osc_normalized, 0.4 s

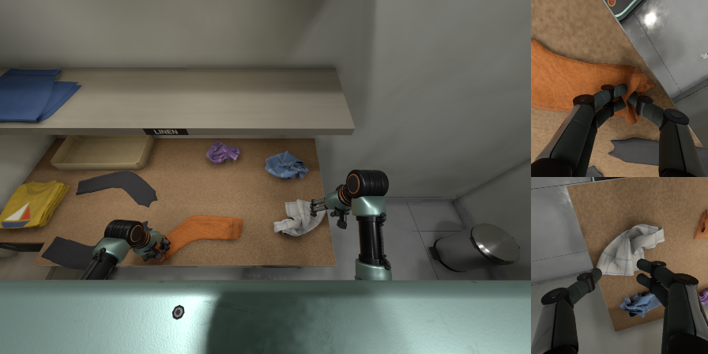R 380 -201 972, 9 17 -98, 9 98 18, 49, tips 0 -34 146, 12 32 146, -12 32 146. L 292 395 819, 2 -2 -100, -74 67 -3, 0, tips 0 20 144, 12 3 144, -12 3 145. Base. Head 0 58. Camera 119 1 1618, 53 0 -85, 0 -100 0

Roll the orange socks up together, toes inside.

[0.000, 0.000, 0.000, 0.000, 0.000, 0.000, 0.23, 0.000, 0.000, 0.000, 0.000, 0.000, 0.000, 0.000, 0.000, 0.000, 0.025, -0.024, 0.075, 0.061, 0.076, -0.002, 1.00, 0.000, 0.000, 0.000, 0.000, 0.000, 0.000, 0.000, 0.000, 0.000, 0.000, 0.000, 0.000, 0.000, 0.000]
